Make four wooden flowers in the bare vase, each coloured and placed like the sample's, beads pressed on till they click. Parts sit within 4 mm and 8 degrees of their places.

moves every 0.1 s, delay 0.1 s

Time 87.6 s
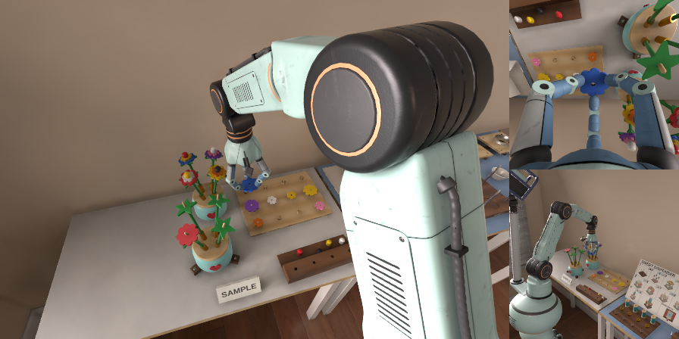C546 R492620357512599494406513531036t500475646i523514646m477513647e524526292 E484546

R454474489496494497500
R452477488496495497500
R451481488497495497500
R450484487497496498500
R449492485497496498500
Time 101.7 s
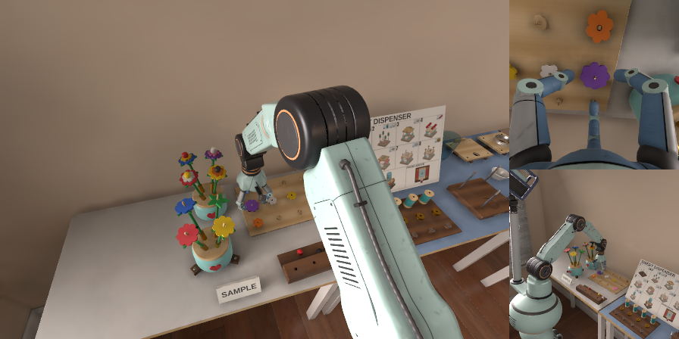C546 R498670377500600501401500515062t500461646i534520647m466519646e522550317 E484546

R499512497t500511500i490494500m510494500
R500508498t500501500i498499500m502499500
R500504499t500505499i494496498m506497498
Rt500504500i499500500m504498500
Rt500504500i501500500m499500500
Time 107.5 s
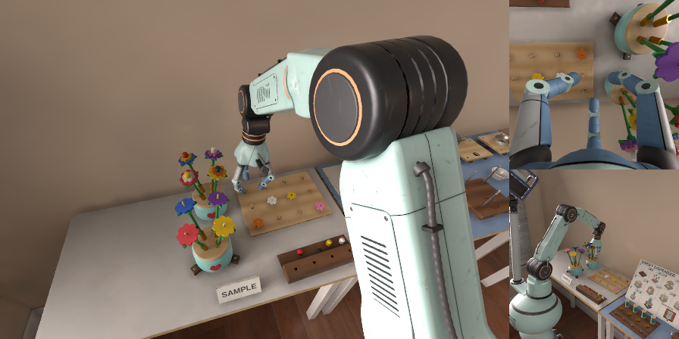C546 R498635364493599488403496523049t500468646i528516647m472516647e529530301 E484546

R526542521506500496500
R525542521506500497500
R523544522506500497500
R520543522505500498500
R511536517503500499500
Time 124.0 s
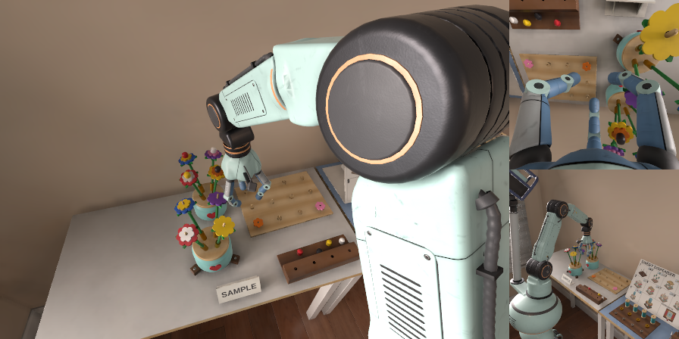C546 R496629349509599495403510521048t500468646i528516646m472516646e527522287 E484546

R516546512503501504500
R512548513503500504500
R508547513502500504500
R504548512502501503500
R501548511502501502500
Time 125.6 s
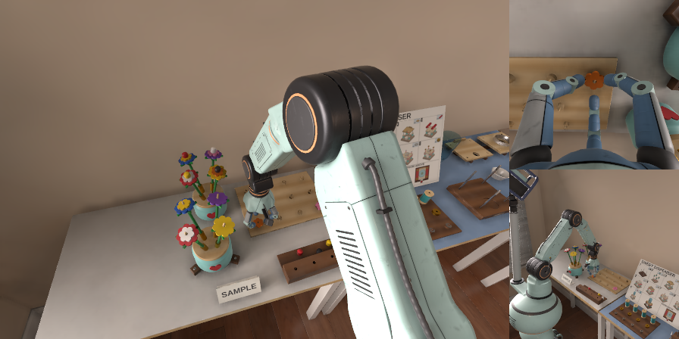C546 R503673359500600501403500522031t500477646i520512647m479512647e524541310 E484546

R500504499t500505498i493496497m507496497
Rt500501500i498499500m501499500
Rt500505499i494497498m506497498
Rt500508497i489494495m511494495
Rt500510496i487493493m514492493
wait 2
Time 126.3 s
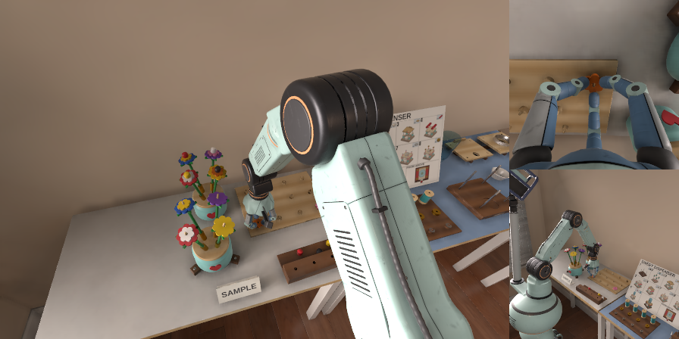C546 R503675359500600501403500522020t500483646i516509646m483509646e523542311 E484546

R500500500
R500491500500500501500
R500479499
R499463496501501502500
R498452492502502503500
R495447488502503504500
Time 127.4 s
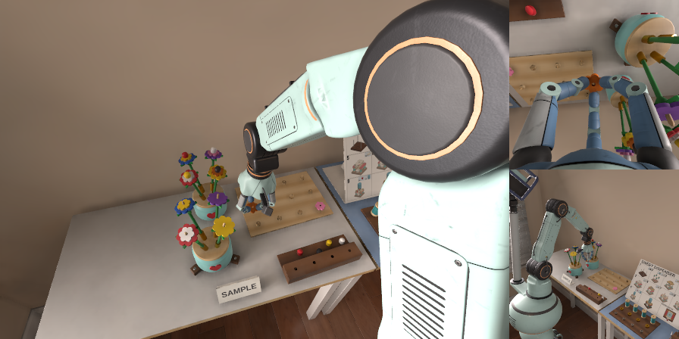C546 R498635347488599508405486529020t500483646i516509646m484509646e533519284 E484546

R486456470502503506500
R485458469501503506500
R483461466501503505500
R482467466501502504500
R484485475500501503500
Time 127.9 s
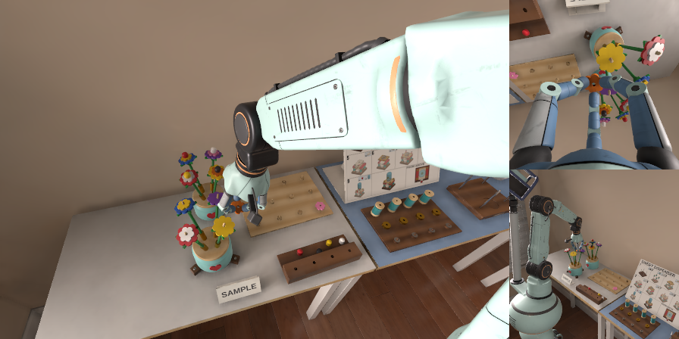C546 R490612330479597514409475534020t500483646i516509646m484509646e543509260 E484546

R486503486
R491507495499500501500
R497503499500500501500
R500500500500500501500
hold
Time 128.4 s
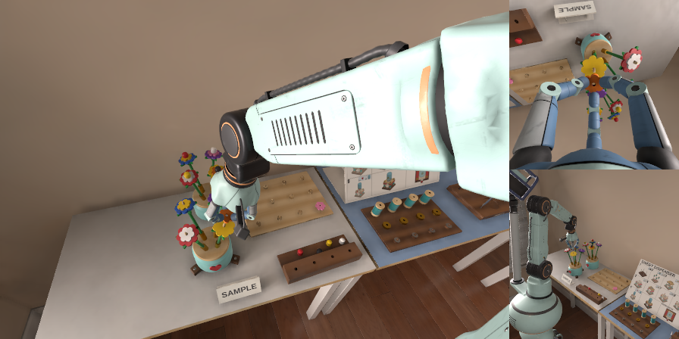C546 R485611324477596514410473534020t500483646i516509646m484509646e546509255 E484546

R499501500
R498509500
R496516499501500499500
R496517499
R496513500
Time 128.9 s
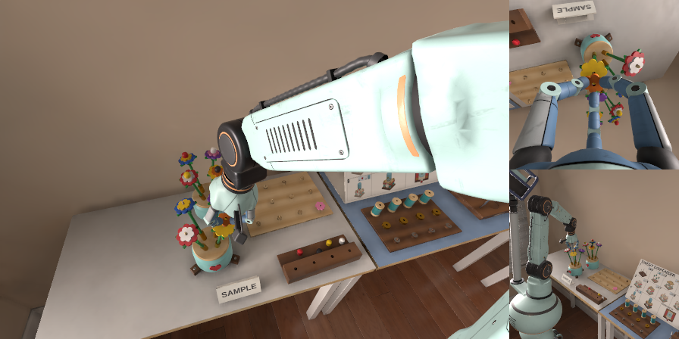C546 R484616324477596514410474534020t500483646i516509646m484509646e545509257 E484546

R498510501
R498509501
R498509502
R498509501
R499507501
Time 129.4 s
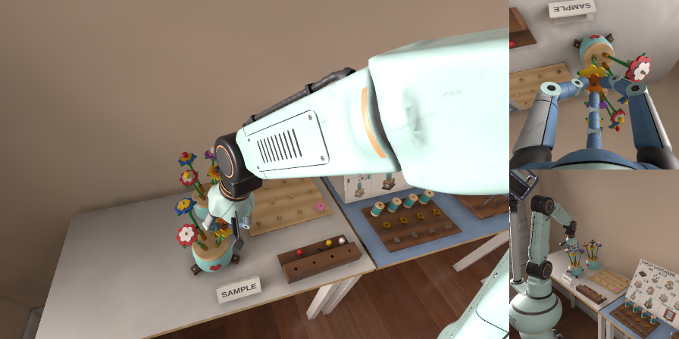C546 R482621324477596514410474534020t500483646i516509646m484509646e542510261 E484546

hold
R500500500
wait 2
Rt500504498i493496496m508496496
R500499500t500493499i503502499m497502499
Rt500486500i511507500m489506500
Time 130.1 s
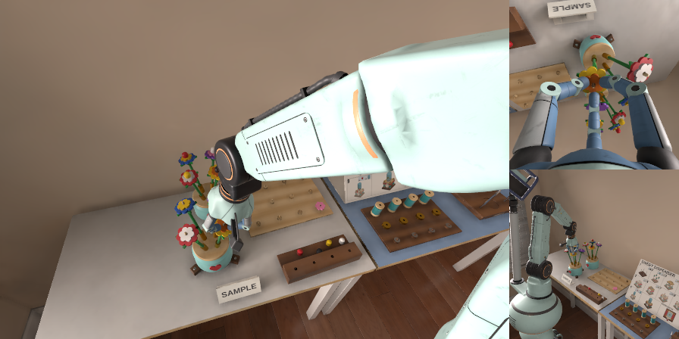C546 R482623325477596514410473534020t500482646i516508646m484509646e541510262 E484546

R501498500t500485501i513508501m488507501
R505490500t500490501i510507501
R511484502500500499500i505503501
R524491511499500498500
R537503522499500498500
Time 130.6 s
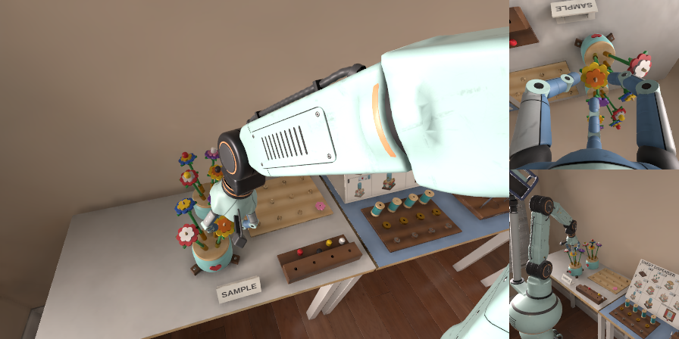C546 R486618326478596515410474534048t500468646i528516646m472516647e544509259 E484546

R541512527499499498500t500501500
R542515528498499497500
R541517528498499496500
R539519527499499495500
R539521528499499495500
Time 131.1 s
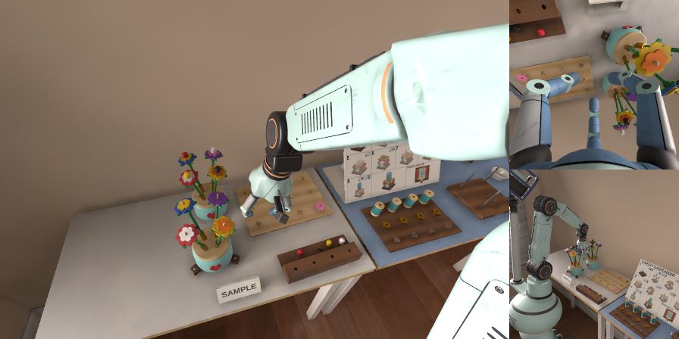C546 R506624338481598511408479533048t500468646i528516647m472516647e542511266 E484546

R539522528498499495500
R539523528498499495500
R538523527499499495500
R537524526499499495500
R537526527498499496500
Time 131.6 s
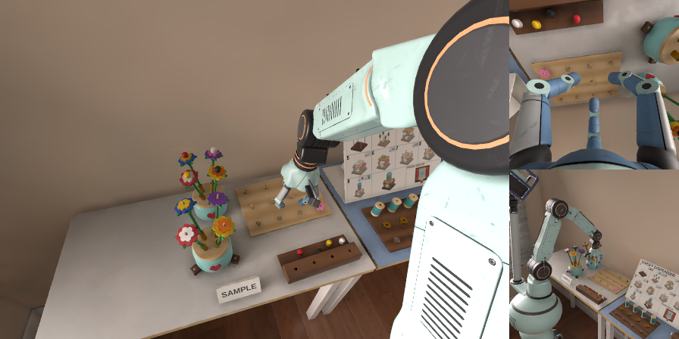C546 R527636353489599507406487532048t500468646i528516647m472516647e542517283 E484546

R537527527498499496500
R536528526499499496500
R535530525499499496500
R533532524499499496500
R530535522499499496500
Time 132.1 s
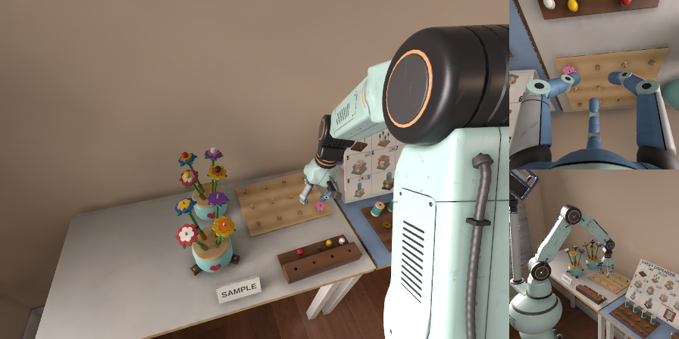C546 R549652368496600502405495530048t500468646i528516647m472516647e549531305 E484546

R526539520499499497500
R516536512
R507529505
R501516501501500499500
hold
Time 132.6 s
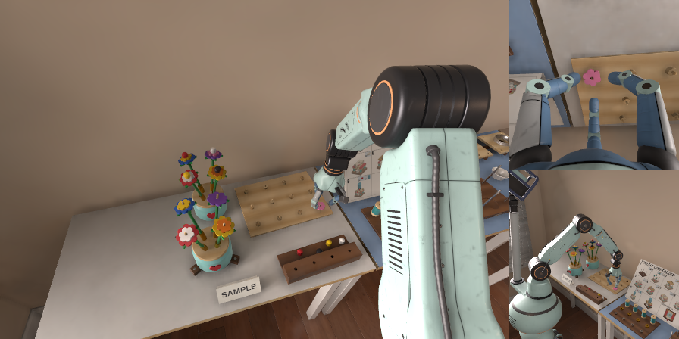C546 R559670375499600500404499529048t500468646i528516647m472516647e552543316 E484546

hold
R500500500
R500501501t500506500i494497500m506497500
R501506502500500499500t500512500i489494500m511494500
R502512502t500512500i489494500m511494500
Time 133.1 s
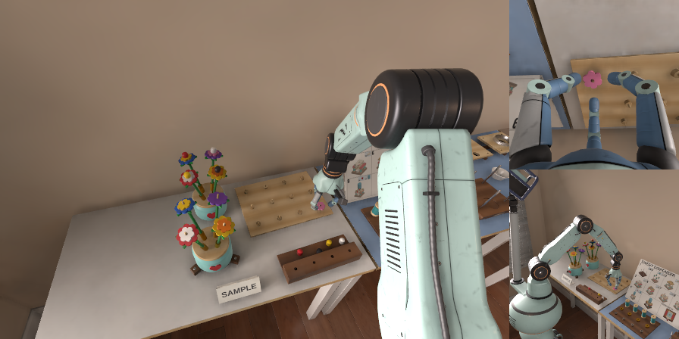C546 R559671375499600501404499529043t500471646i526515647m474515647e552543317 E484546

R501512502t500511500i489493500m511494500
R501508501t500503499i495497498m505497498
Rt500504500i496497499m504497499
Rt500502499i495497498m504497498
Rt500506498i490494496m510494496
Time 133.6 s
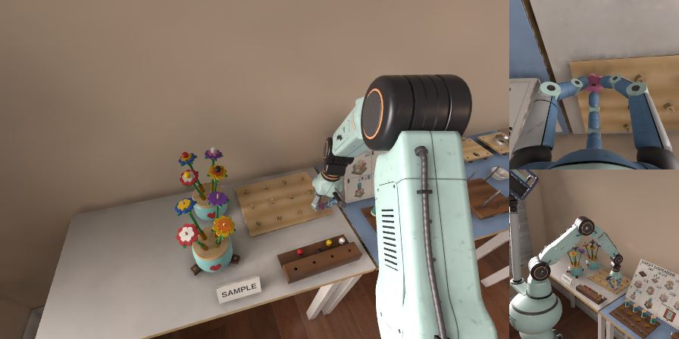C546 R560674376500600501404500529020t500483646i516509647m484509647e552546319 E484546

R500502500t500510495i485491492m515492492
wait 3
R501501500
R500493499
R497482499
R486470496499500500500t500506497i489494495m511494495
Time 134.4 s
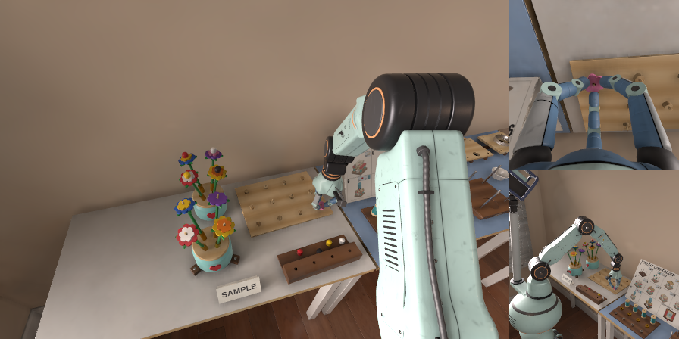C546 R559672375500600501404500529020t500483646i516509647m484509647e552545318 E484546

R475463493498500501500
R467463490497499501500t500507496i489494494m511494494
R463465490497499502500t500508496i487493493m513493493
R462466490497499502500t500510496i486492493m514493493
R462467489496499502500i486492492m515492492
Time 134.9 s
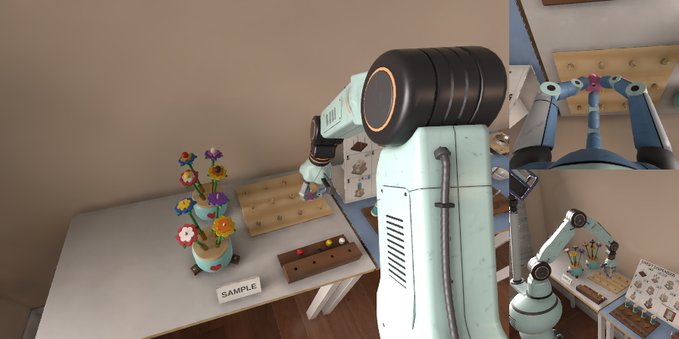C546 R544653371498600498404499528020t500483646i516509647m484508647e546534308 E484546

R461468489496498503500
R460468489496498503500t500510495
R460469489496499503500
R460470489495499503500
R459470489495499503500
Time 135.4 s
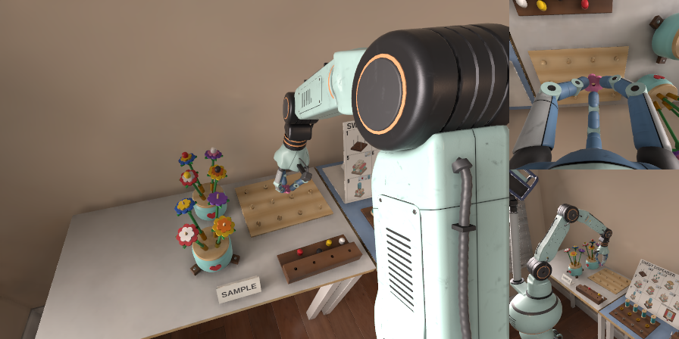C546 R519634364494599490403496525020t500483646i516509647m484508647e538526298 E484546

R460470489496498503500
R459470488496498503500
R458471488496499503500
R458473488496499502500
R458474488496499502500
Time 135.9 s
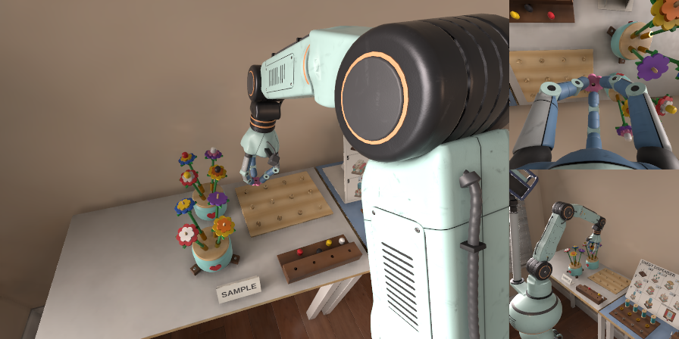C546 R496618357490598483403494523020t500483646i516509647m484508647e532524293 E484546

R457476487497499503500
R458480486
R468493488498500501500
R480506491498500501500
R491508496t500509496i488493493m513494493
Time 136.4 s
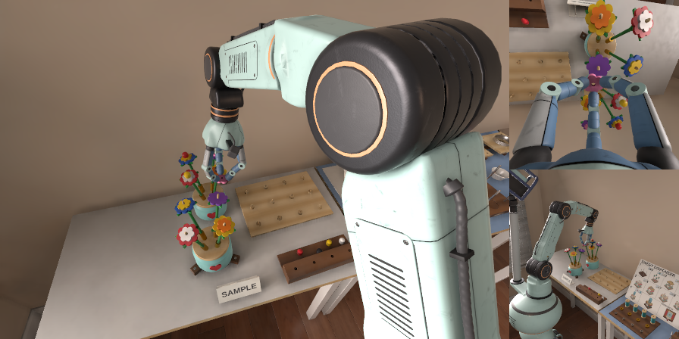C546 R478611351488597479403493522020t500483646i516509647m484508647e526525292 E484546

Rt500507497i490494495m511495495
hold
hold
R500508496500500501500
R500515492500500502500
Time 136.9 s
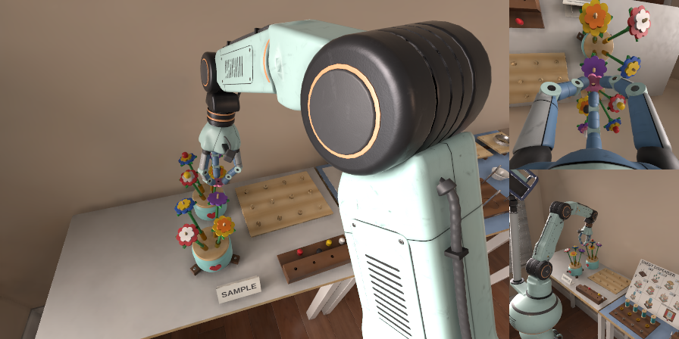C546 R477613350487597479403492522020t500483646i516509647m484508647e526525291 E484546

R499515493
R499512496
R499510497499500500500
R499509498
R499509498
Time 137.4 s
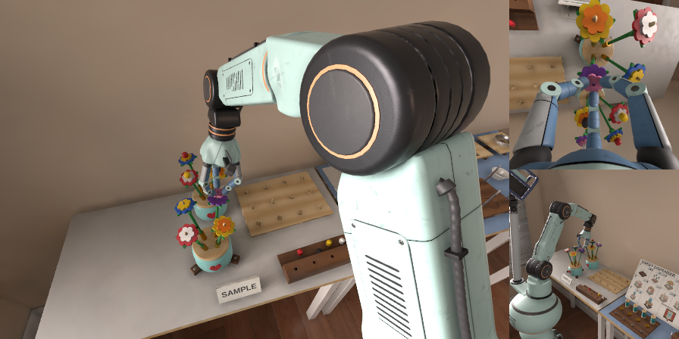C546 R477619347486597478403491522020t500483646i516509647m484508647e525525292 E484546

R499510498
R499507498
hold
hold
hold
R500499500t500503498i494497496m506497496
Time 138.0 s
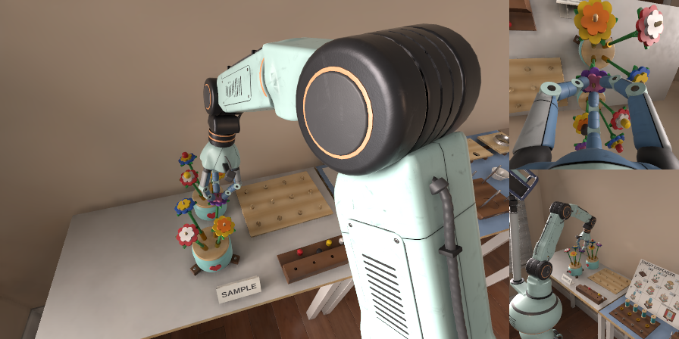C546 R476623347486597478403491522020t500483646i516509647m484508647e525526292 E484546

Rt500495500i502501499m498502499
R501498501t500490501i508504500m493505500
R505491502t500489501i509505501m492506501
R513485503501500500500m493505501
R528498498502500499500t500497500i503502500
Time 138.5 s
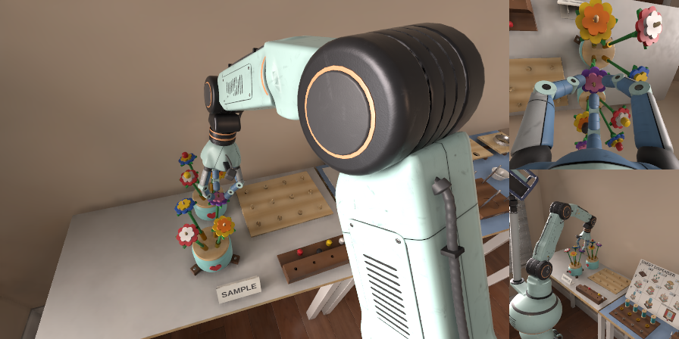C546 R477621347486597478403491522033t500474647i521512646m479512647e525525292 E484546

R541516492503500498500
R545526489504500497500
R545529488505500496500
R543531489505500496500
R543533489505500496500
